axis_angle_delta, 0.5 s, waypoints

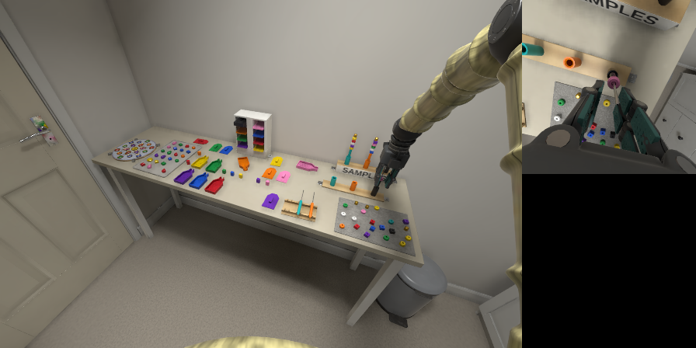R 844 -391 916, 1 0 -100, -25 -97 0, 28. Camera 136 11 1455, 78 11 -62, 14 -99 0

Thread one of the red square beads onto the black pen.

position: -10.7 3.1 -3.8; rotation: -0.01 0.01 -1.00 13.2
